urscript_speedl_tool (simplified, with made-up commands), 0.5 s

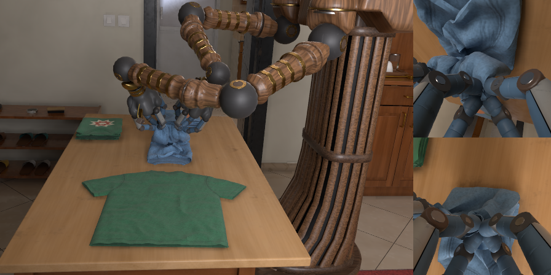R -67 479 1499, -42 81 42, 70 58 -41, 8, tips 0 -16 176, 7 0 172, 1 12 174, -12 0 174. L -161 475 1494, 32 81 49, -62 57 -53, 8, tips 0 16 175, 14 2 174, -1 -12 173, -12 0 173. Base. Camera 584, 2 33 94, 100 -5 0

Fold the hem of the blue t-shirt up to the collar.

right: speedl(in_tool([-0.060, 0.053, 0.002, 0.19, 0.19, -0.10]), a=5)
right: rq_move(255)
right: set_thumb([0.000, 0.000, 0.000])
right: set_index([0.000, 0.000, 0.000])
right: set_middle([0.000, 0.000, 0.000])
right: set_ring([0.000, 0.000, 0.000])
left: speedl(in_tool([0.055, 0.059, 0.001, 0.19, -0.18, 0.09]), a=5)
left: rq_move(255)
left: set_thumb([0.000, 0.000, 0.000])
left: set_index([0.000, 0.000, 0.000])
left: set_middle([0.000, 0.000, 0.000])
left: set_ring([0.000, 0.000, 0.000])
set_base([0.000, 0.000, 0.000])
